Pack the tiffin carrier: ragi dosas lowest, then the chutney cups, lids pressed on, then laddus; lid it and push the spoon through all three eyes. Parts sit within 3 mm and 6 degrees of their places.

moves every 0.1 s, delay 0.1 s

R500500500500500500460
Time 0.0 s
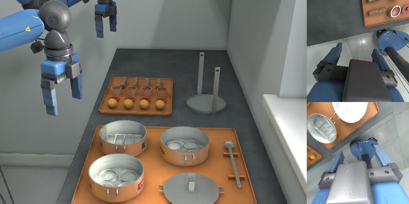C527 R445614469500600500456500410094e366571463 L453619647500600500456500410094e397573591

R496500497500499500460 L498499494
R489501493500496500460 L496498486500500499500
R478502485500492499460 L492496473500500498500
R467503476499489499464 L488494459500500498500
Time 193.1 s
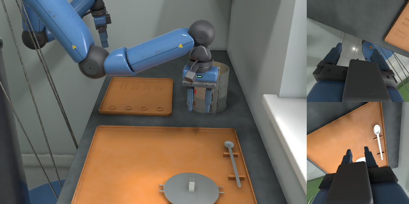C527 R536634496502600500597498477040e460599509 L448634665513599511513509401094e385612613

R490517450500494502500
R491516450500494500500
R491516450499494500500
R491516450499494500500
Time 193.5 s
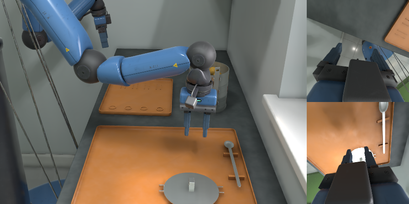C527 R532641474500600500599500486040e458599500 L448634665513599511513509401094e385612613

R491516451500494500500
R492516453500494500500
R493515458499495499500
R495514473499497499500
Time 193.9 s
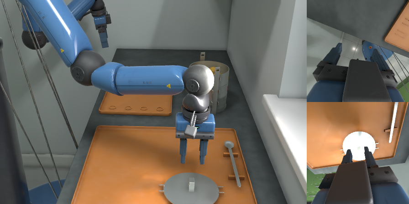C527 R528649453499600501600501496040e458596491 L448634665513599511513509401094e385612613

R497513488
R500507497
hold
R500500501
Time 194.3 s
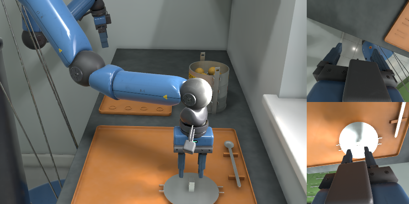C527 R527653447500600500600500497040e458595488 L448634665513599511513509401094e385612613

hold
R500500500500499500500
R500499500
hold
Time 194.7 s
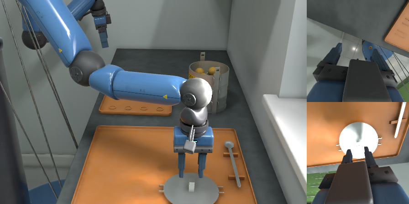C527 R527653447500600500600500498040e458595488 L448634665513599511513509401094e385612613

hold
R501505500500501500500
R503511501500502500500
R503517501
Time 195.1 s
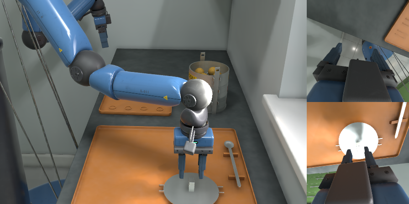C527 R527655448500600500600500497040e458595488 L448635665513599511513509401094e385612613

R501520500
R500517500
R500511500
R499505500
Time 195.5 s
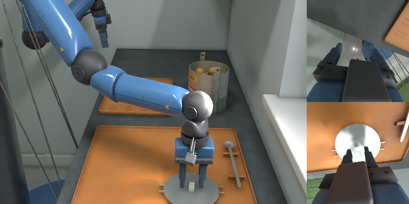C527 R528663448500600500600500497040e459594487 L448634665513599511513509401094e385612613

R499501500
hold
R500500500500500500461
hold
hold
